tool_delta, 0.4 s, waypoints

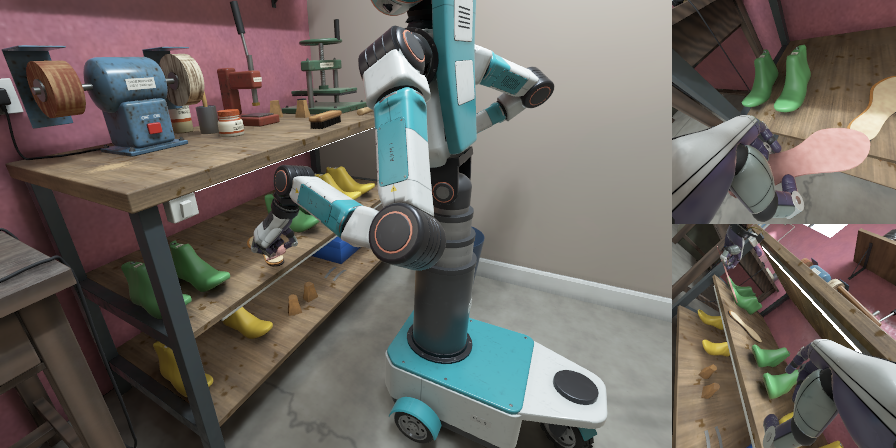R 170 389 1230, -46 87 17, -88 -42 -20, 38, tips 15 9 115, 15 87 116, 7 36 86, -9 32 79, -18 32 70. L -171 430 803, 19 94 29, 95 -26 19, 15, tips 17 -24 105, 17 -75 106, 7 -33 70, -8 -29 64, -17 -31 57. Camera 1021, -2 41 91, 100 6 0

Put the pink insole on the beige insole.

R500500500500500500499t500500500i500499500m499499500r500499499l500500501 L641488582539527479485t501484494i503519491m500500500r499500499l501500501
